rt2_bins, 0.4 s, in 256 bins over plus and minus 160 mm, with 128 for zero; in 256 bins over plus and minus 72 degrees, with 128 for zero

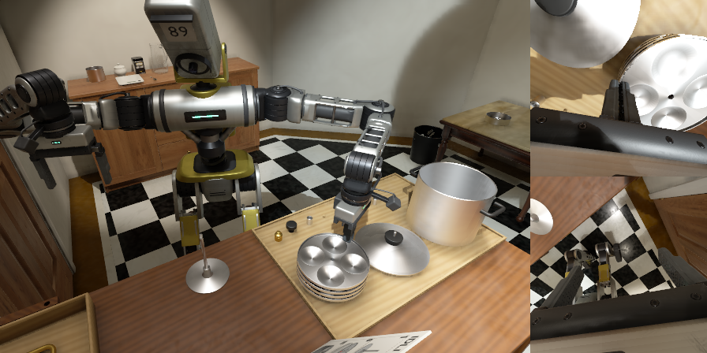R 340 -280 258, 0 0 -100, 0 -100 0, 110. L 425 341 75, 0 1 -100, 70 -71 0, 4. Base. Camera 968 60 638, -83 11 -55, 14 99 -2

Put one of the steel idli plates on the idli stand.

0 128 128 128 128 128 128 0 131 108 172 128 128 128 255 128 128 128
